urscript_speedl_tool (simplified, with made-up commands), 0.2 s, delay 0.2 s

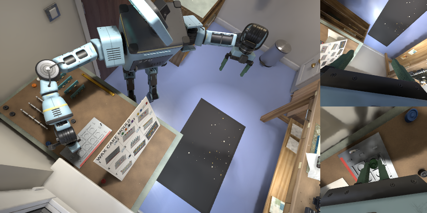R -313 1075 178, -9 99 -10, -67 1 74, 24. L 516 695 543, -6 94 -33, 98 0 -20, 110. Base. Camera 1974, 16 90 40, 98 -18 0

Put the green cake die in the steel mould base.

right: speedl(in_tool([-0.004, -0.001, 0.026, 0.00, 0.00, 0.00]), a=5)
right: rq_move(224)
left: speedl(in_tool([0.000, 0.000, 0.000, 0.00, 0.00, 0.00]), a=5)
left: rq_move(0)
set_base([0.000, 0.000, 0.00])
